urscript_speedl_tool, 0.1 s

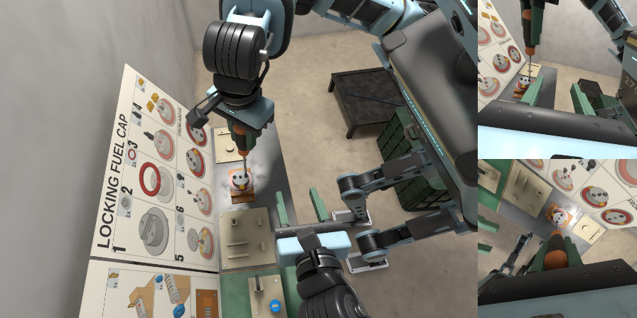R -22 443 319, 0 100 0, -79 0 61, 29. L 76 478 203, -10 25 96, 99 -1 10, 54. Base. Camera 649, -6 85 52, 100 7 0

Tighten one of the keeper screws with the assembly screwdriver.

speedl(in_tool([-0.001, 0.009, 0.001, -0.01, -0.01, -1.96]), a=5) # right
rq_move(255) # right
speedl(in_tool([0.000, 0.000, 0.000, 0.00, 0.00, 0.00]), a=5) # left
rq_move(130) # left
set_base([0.000, 0.000, 0.00])
